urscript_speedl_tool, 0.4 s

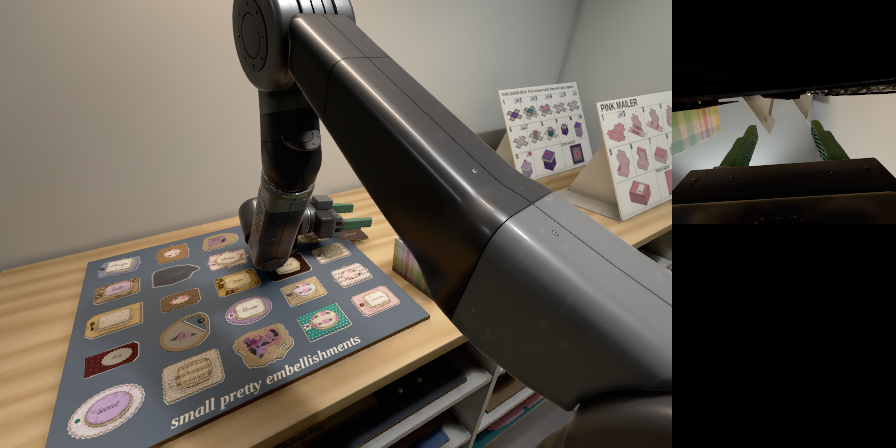R 43 344 652, 86 20 46, -47 0 88, 69. Base. Camera 403, -1 49 87, 100 1 0

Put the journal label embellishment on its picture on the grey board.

speedl(in_tool([-0.019, -0.002, -0.015, 0.00, 0.81, -0.01]), a=5)
rq_move(105)
set_base([0.000, 0.000, 0.000])
